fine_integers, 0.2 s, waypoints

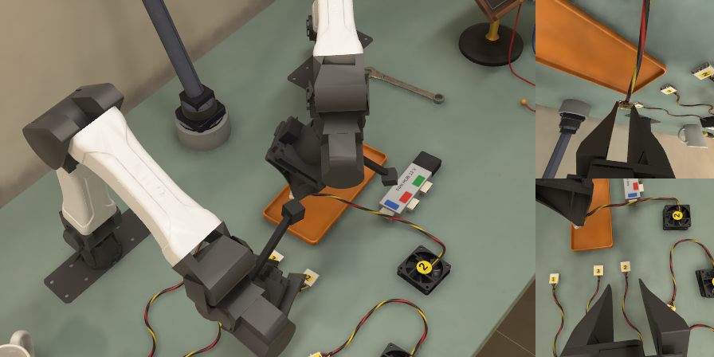R 364 -169 89, -6 54 -84, 99 17 3, 45. L 274 -34 74, -51 -28 -82, 44 -90 3, 22. Camera 768 -542 968, -48 42 -77, 74 67 -9
36421,-16892,8864,-17137,-20462,-5431,4474,27401,-3395,7366,27755,6388,-8686,2185

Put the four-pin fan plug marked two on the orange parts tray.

36685,-18907,10758,-17125,-20518,-5465,4474,26980,-3091,5234,27756,6385,-8687,1196
